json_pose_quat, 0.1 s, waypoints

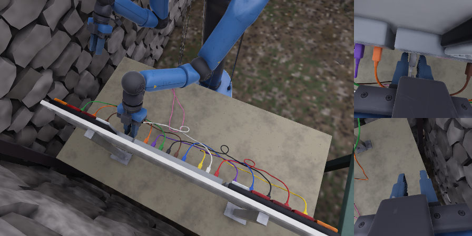R 465 -301 296, 67 0 -74, 0 -100 0, 26. L 665 69 272, 50 9 -86, 18 -98 0, 19. Base. Camera 743 393 1042, -27 -26 -93, -59 81 -5
{"right": {"position": [0.465, -0.301, 0.296], "rotation": [0.001, 0.933, 0.001, 0.359], "gripper": 0.026}, "left": {"position": [0.665, 0.069, 0.272], "rotation": [0.023, -0.961, -0.086, -0.260], "gripper": 0.019}, "base": [0.000, 0.000, 0.000]}

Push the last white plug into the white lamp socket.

{"right": {"position": [0.466, -0.300, 0.295]}, "left": {"position": [0.666, 0.070, 0.272], "rotation": [0.024, -0.961, -0.084, -0.261]}}
